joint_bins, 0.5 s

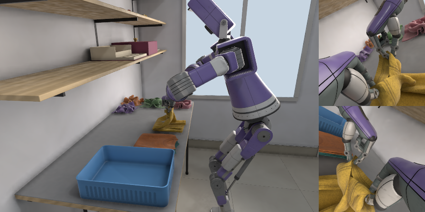R joints 77 66 -89 136 16 -39 54, 387 -94 131, 18 16 -97, 73 64 25, 0, tips 16 39 123, 17 54 124, 7 45 63, -10 43 56. L joints 96 49 -108 131 12 -42 66, 392 14 132, 16 -19 -97, -64 73 -25, 0, tips 16 -39 123, 16 -55 124, 6 -45 63, -10 -44 56. Torso joints 454. Base. Camera 191 1211 569, 20 -93 -32, -98 -20 -3

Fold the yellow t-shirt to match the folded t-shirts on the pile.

83 132 133 123 64 148 151 0 128 128 128 128 128 128 128 128 128 128 128 128 88 134 130 128 74 132 140 0 128 128 128 128 128 128 128 128 128 128 128 128 127 128 128 128
